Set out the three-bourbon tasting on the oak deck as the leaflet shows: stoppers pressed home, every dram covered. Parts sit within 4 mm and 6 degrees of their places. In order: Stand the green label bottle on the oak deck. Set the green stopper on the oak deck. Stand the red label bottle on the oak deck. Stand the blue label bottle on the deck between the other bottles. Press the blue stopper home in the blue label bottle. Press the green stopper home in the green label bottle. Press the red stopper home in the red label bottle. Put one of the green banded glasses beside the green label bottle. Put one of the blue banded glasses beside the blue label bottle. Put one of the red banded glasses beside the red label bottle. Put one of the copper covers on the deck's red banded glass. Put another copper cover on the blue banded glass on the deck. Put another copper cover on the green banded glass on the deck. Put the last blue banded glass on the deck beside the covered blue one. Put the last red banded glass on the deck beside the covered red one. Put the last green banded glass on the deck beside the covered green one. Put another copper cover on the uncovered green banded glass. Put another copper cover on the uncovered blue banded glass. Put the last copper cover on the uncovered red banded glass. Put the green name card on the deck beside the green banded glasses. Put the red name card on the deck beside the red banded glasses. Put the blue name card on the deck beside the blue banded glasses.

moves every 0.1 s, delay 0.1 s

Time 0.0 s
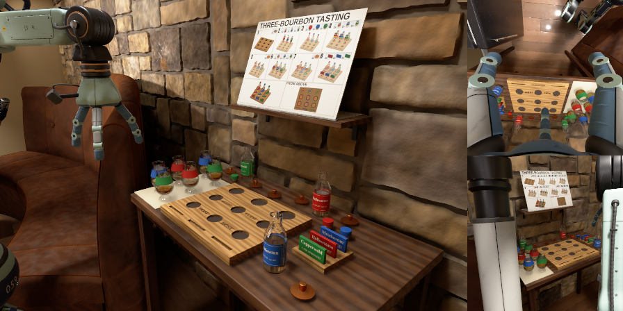C517 R427548424501600500478501597142t500418647i571541647m429541647e344496446

hold
B501499501
B505495505
B510491510
B515486515
B519481519
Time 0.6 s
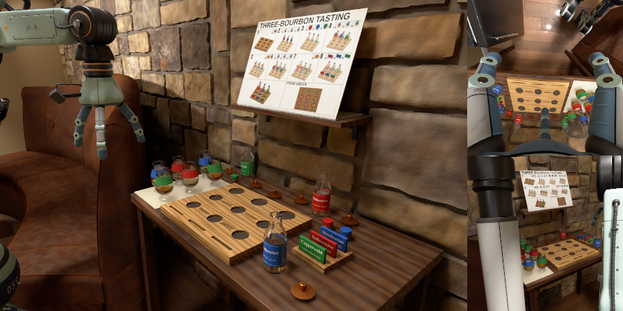C517 R431548424501600500476501597142t500418647i571541647m429541647e348496444

B523478523
B527475527
B531472531
B533469533
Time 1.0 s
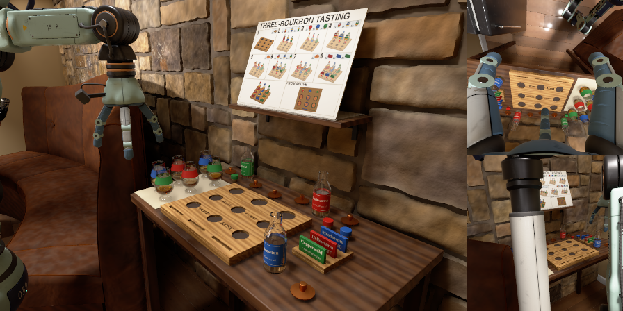C517 R445548425501600500468501595142t500418647i571541647m429541647e362496438

B536467536
B538465538
B539464539
B538465538
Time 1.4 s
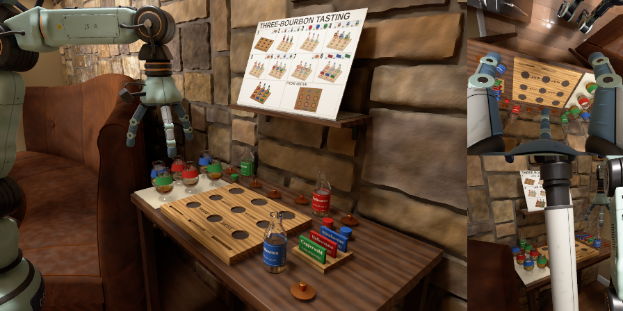C517 R466548428501600500458501591142t500418647i571541647m429541647e383496432

B538465538
B538466538
B537467536
B533469533
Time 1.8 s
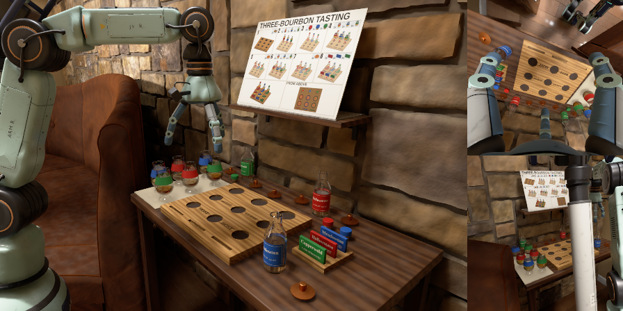C517 R488548434501600500448501585142t500418647i571541647m429541647e404496428

B530472530
B528474528
B524478524
B519481520
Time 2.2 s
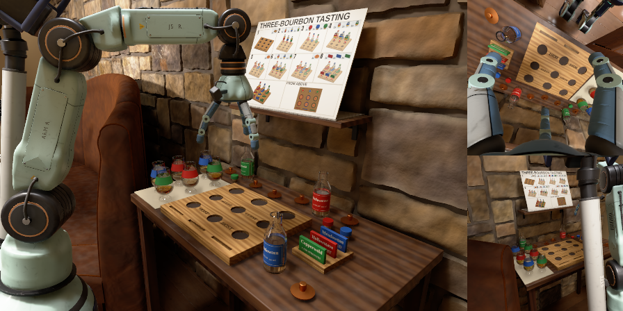C517 R504548440501600500440500580142t500418647i571541647m429541647e420496426

B515485516
B510490511
B506495506
hold
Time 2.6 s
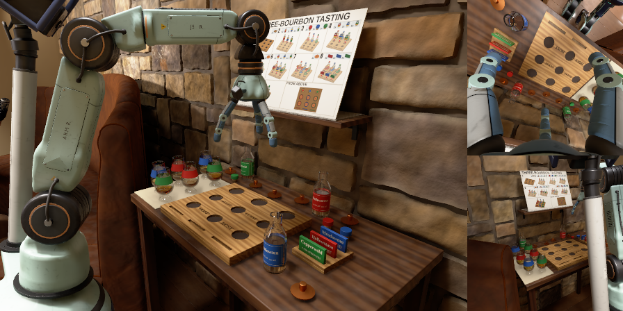C517 R512548444501600500437500577142t500418647i571541647m429541647e427496426

hold
hold
hold
hold
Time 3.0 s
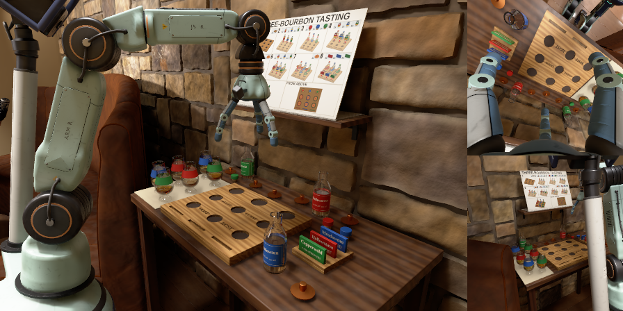C517 R511548444501600500437501577142t500418647i571541647m429541647e427496426

hold
hold
R499502506500502500500t500511500i491495500m509495500
R497505514501504499500t500512500i490494500m510494500
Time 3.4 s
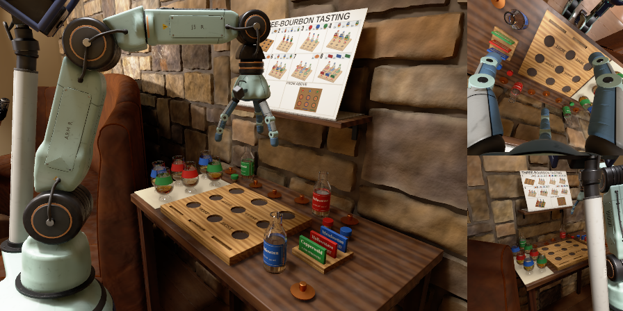C517 R511549445501600500438500578142t500420647i569540647m431540647e427496426

R493508524501508498500t500511500i490495500m510495500
R489510532502513497500t500507499i491495499m509495499
R487510535502516496500t500506500i491495500m509495500
R487510533503517496500t500505500i491494500m509494500
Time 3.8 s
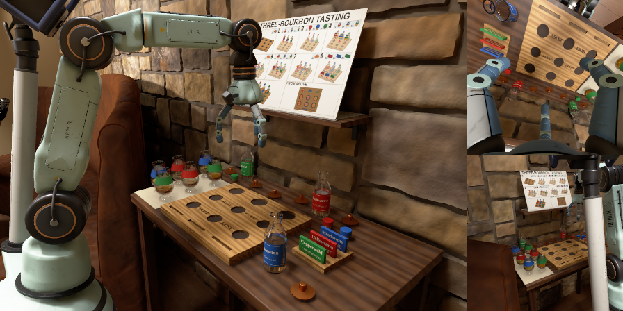C517 R507553458506600501453501588114t500434647i556532647m444532647e423495427

R488510532503517496500t500506500i490494500m510494500
R490509532503517496500t500507500i491495500m509495500
R491509532504517497500t500508500i496498500m504498500
R491509530504516497500t500508500i497498500m503498500
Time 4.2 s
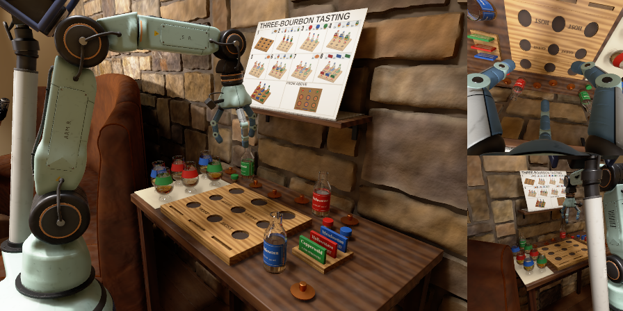C517 R503557472512599504477499597093t500442647i546527647m454527647e420494427

R492509530503516496500t500505500i500499500m501500500
R492509531503517496500t500503500i489494499m511494499
R492509532504517496500i498499500m501499500
R492508532505517496500t500499500i499500500m501499500
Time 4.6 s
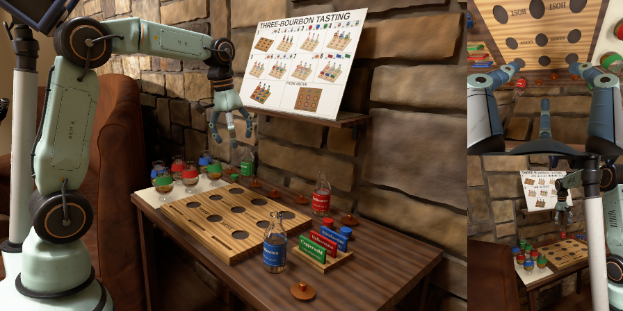C517 R500561486519598504503495600081t500447647i540523646m460523646e421495428

R493508531505517496500t500503500i504502500m496502500
R493509532505517496500
R493508533505516496500
R493508534506516496500
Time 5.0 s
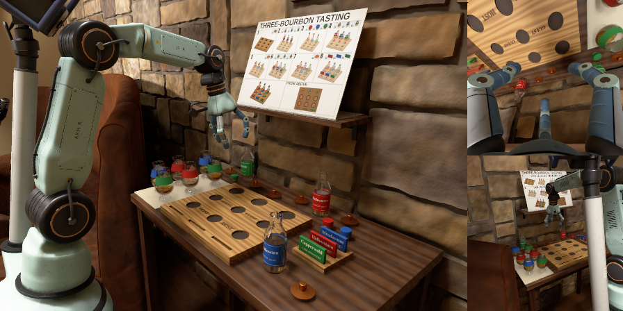C517 R497564501527596505528487595085t500449647i544525647m456525647e423496433

R494508533506516496500
R494508535507516496500
R494508535507515496500
R493508536508515495500
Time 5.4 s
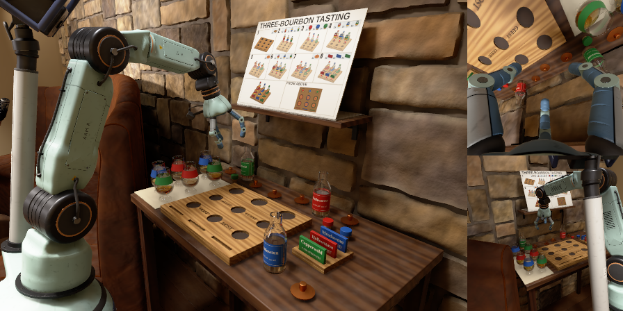C517 R494568516534594507548476584085t500450647i544525647m456525646e426499440

R494508536509515495500
R494508537509515495500
R494507538510514496500
R494507539510514496500
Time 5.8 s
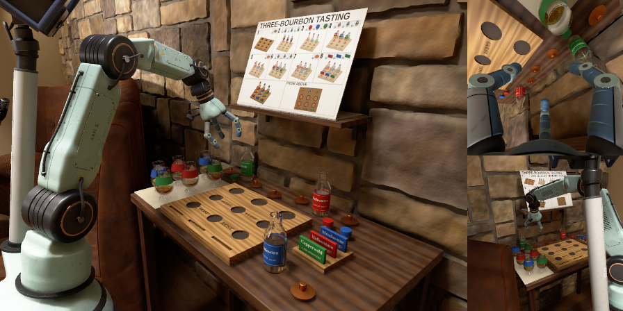C517 R492571532542590511564462567085t500450647i544525647m456525646e427502449

R495508540511514495500
R497510541511513495500
R503514538511512495500
R511520533512511495500
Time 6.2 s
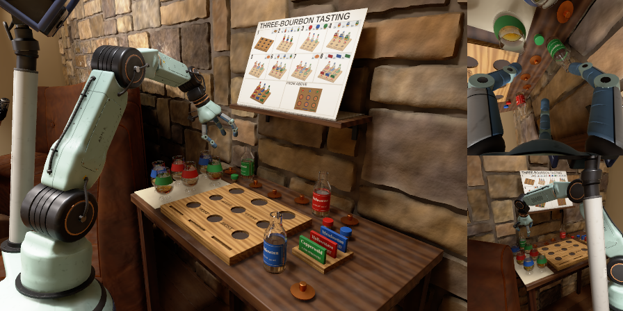C517 R491575550551585515572449546085t500450647i544525647m456525646e429509461

R519528524511510496500
R523531514510509496500
R519525507508506497500
R512516503505503498500
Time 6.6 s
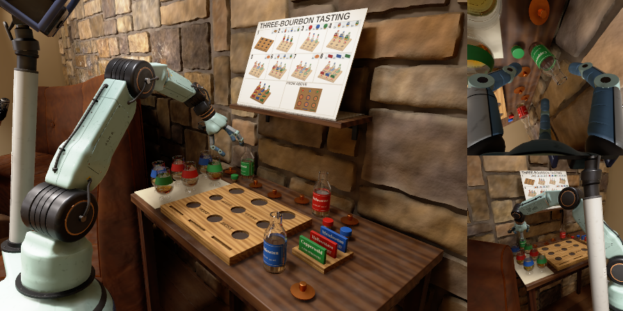C517 R500587558557580519575440528085t500450647i544525647m456525646e432516468

R507508500502502499500
hold
R500500500
hold
R501501500t500505500i495498500m504497500
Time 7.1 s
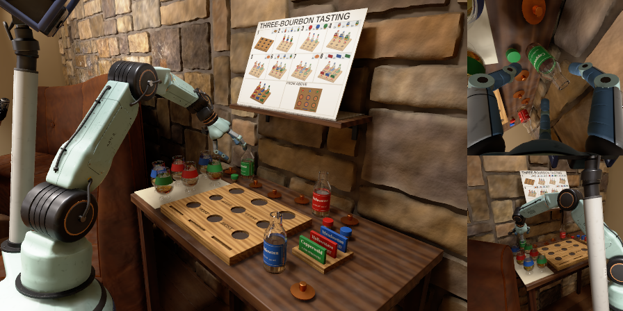C517 R501589558558579520575438525085t500450647i544525647m456525646e433517469

R508509502
R515518504t500505500i496498500m504498500
R519525506t500505500i496497500m505498500
R520527507501499500500t500505500i496497500m505498500
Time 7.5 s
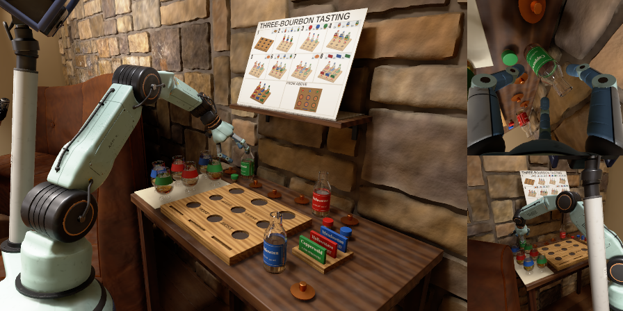C517 R507596560558579520575439526074t500455647i539523647m460523647e436521472

R516522505t500505500i496497500
R511515503t500505500i496498500m504497500
R506507502t500505500i496498500m504497500
Rt500506500i496498500m504497500
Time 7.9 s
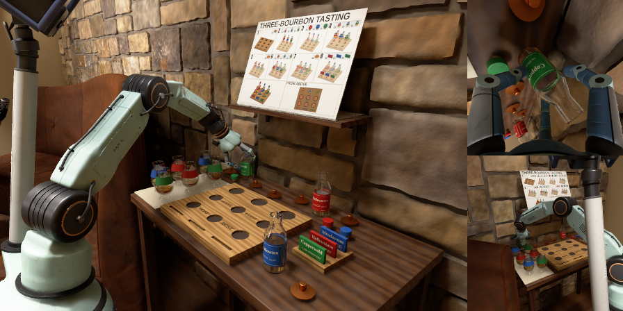C517 R512603562558579521575438526063t500461647i535520647m465520647e440526475

R499500500t500502500i496498500m504498500
Rt500500499i496498500m504498500
Ri496497500m504498500
Rt500502500i499499500m501500500
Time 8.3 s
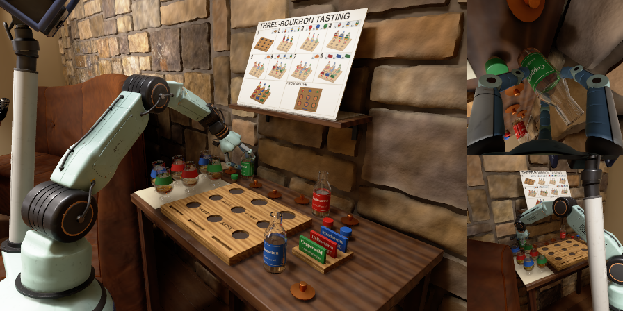C517 R512603562558579521574438526057t500462646i532518647m469518647e440526475

Rt500507499i493496498m506497498
Rt500511498i487493496m512493496
Rt500513496i483491494m516491494
hold
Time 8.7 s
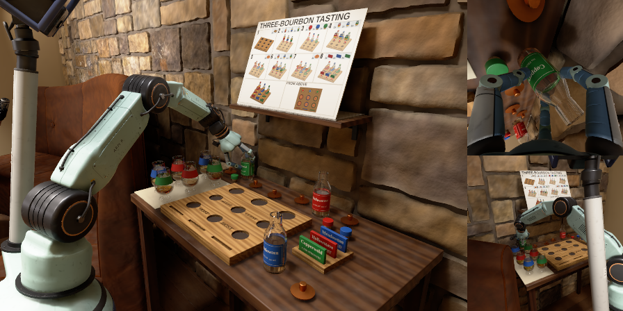C517 R512603562558579521574438526054t500465646i531517646m470517646e440526475

hold
R500494497
R499487492500498499500
R498479478500493499500m516494495
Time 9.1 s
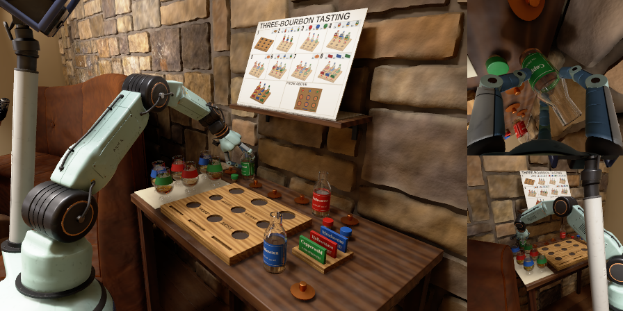C517 R512601560558579521574438527050t500469645i531515646m470514646e439524473

R497475464500488500500t500507498i484494495m517496495
R499474456499486501500i484495495
R503476453499486501500i483495495
R508479453499488501500m517496495
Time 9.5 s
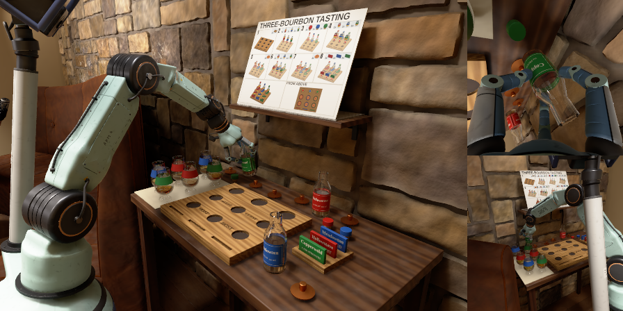C517 R511590543553579532567438541050t500469645i531515646m470515646e435508455

R511482454499491502500i483496495
R515485456498494502500m517497495
R520487455498495501500
R523492455498498502500m518497495
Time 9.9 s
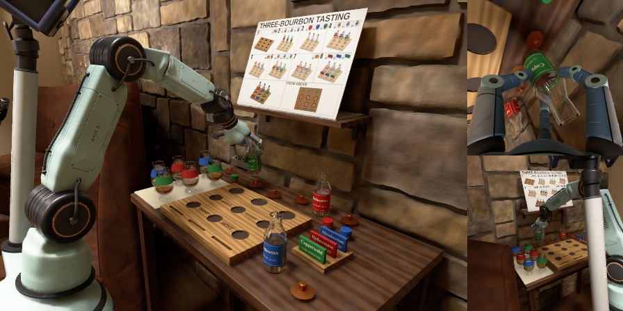C517 R518584523547580536563440550050t500469645i531516646m470516646e433502442

R525494454497500502500i483496495
R525498454497501502500i483497495
R525501453498502502500
R524504452498503502500
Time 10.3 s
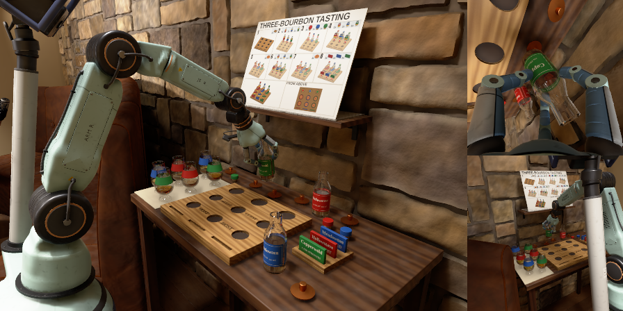C517 R529583502545583533566444551050t500470645i531517646m470516646e433500436

R522506452497502502500t500505499i482496495
R519509451497500503500
R515511450498499503500
R509512453499498502500i482496494m518497494
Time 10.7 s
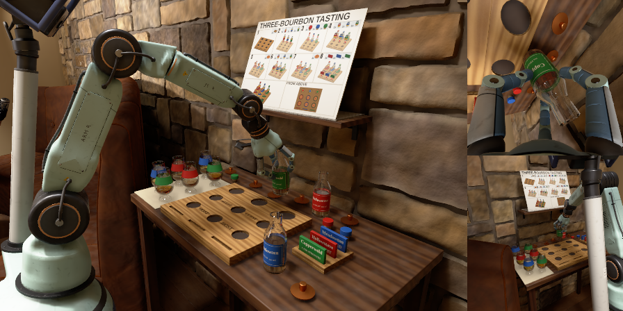C517 R537587480541586530568449552050t500470645i531517646m470516646e436500432

R505513456499497502500
R502511467
R500509480499499500500t500504499i482497495
R499504492499499500500m518497495
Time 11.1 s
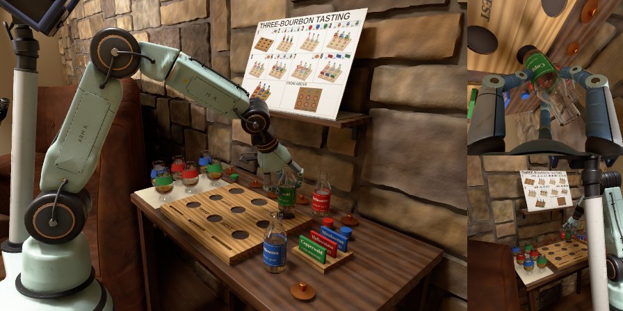C517 R538592466539587531567450555050t500470645i531517646m470517646e438500430

hold
Rm518498495
Rt500503499
hold
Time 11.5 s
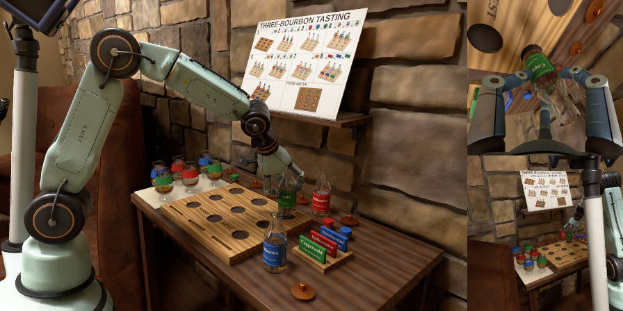C517 R538593465539587531567451555050t500470645i531517646m470517646e438500429

R500501501499500501500
R501503502498500503500i481497494m518497494
R501505502498500503500i481498494
R500505501
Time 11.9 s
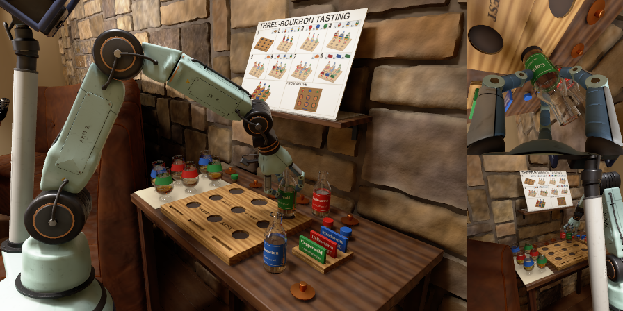C517 R538594466536589529569454556050t500470645i530518646m470517646e440501430

R499505500
R499505500
R500505500i482497494
R500504500
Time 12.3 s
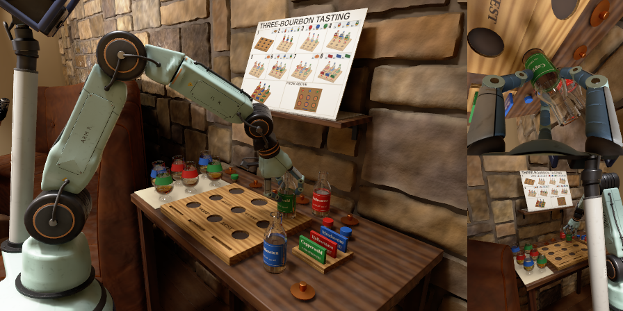C517 R538597466536589528569454556050t500470645i530518646m470517646e441502431

R500504500
hold
hold
R500499500
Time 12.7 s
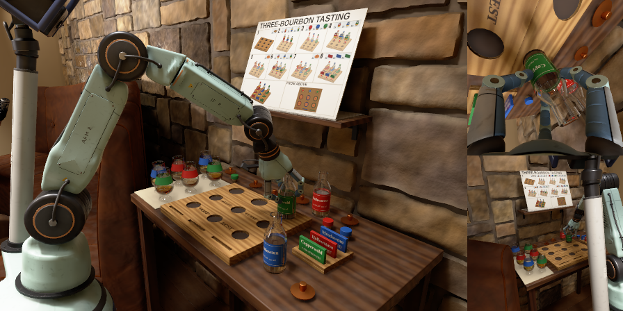C517 R538598466536589529569454556050t500470645i530518646m470517646e441502431

hold
hold
hold
hold
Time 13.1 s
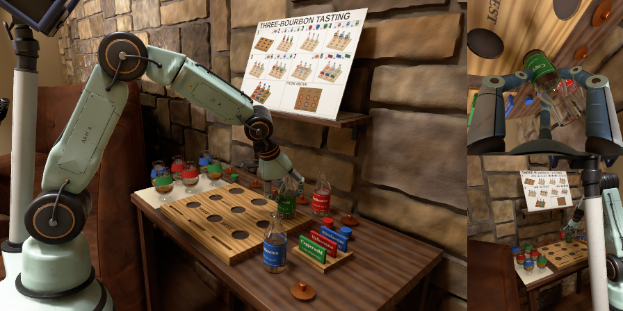C517 R538598466536589528569454556050t500470645i530518646m470517646e441502431

hold
R500500500t500501500i490498498m510498498
Rt500501500i499500500m501500500
Rt500498500i502501500m498501500
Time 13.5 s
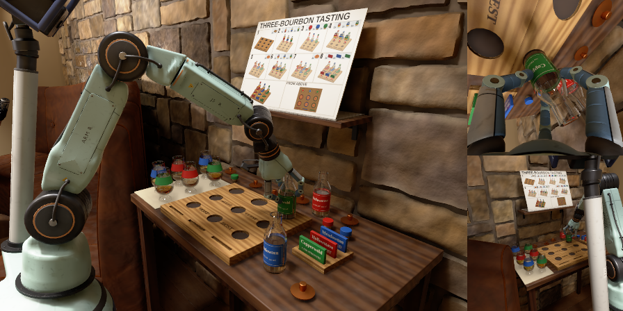C517 R538598466536589529569454556051t500470645i531518646m470517646e441502431

Rt500496500i503502500m497502500
Rt500489500i507504500m493505500
Rt500489501i507504500m493505500
Ri504502500m496503500
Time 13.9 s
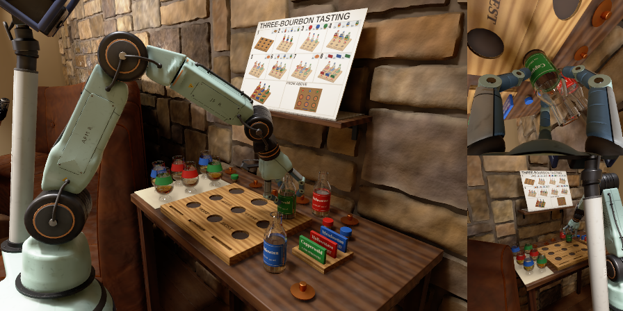C517 R538598466536589529569454556066t500461646i537521646m464521647e441502431

Rt500496501
R499497499
R498491499
R496480497501499500500
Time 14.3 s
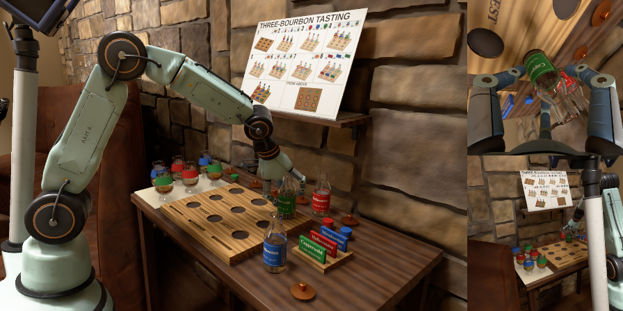C517 R538596466536589529569454556071t500457647i538522646m462522646e440501430

R495467494503495499500
R494458494505492499500
R493455498507490500500
R490462508508489501500
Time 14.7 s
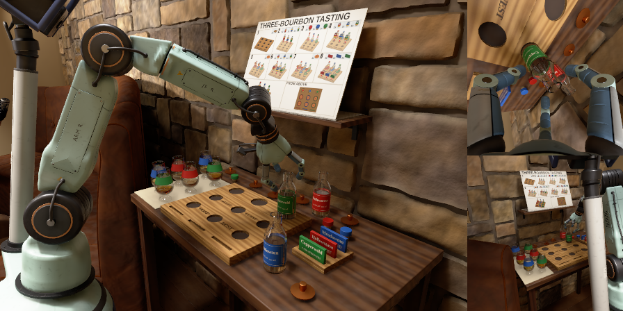C517 R535579464533586538562449560071t500457647i538522646m463522646e433498427

R485476520509490502500
R481490530510490503500
R479503536512489505500
R480511538513490507500
